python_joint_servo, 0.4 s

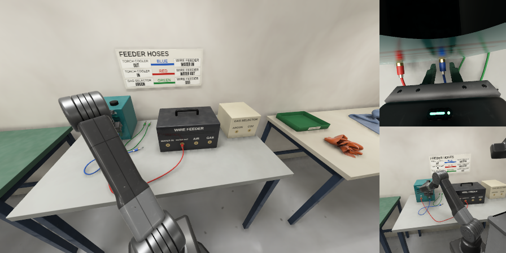R joints -22 50 61 -18 50 46, 750 153 68, 40 -10 -91, -24 -97 0, 34. Torso joints 399. Base. Camera -86 -33 600, 77 -32 -55, -39 -92 0
arm.servo_j([-0.382, 0.875, 1.072, -0.317, 0.871, 0.794])
arm.gripper.move(0.034)
torso.move(0.399)
base.move(0.000, 0.000, 0.000)

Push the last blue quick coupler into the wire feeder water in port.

arm.servo_j([-0.395, 0.796, 1.106, -0.318, 0.924, 0.811])
base.move(0.000, 0.000, -0.001)
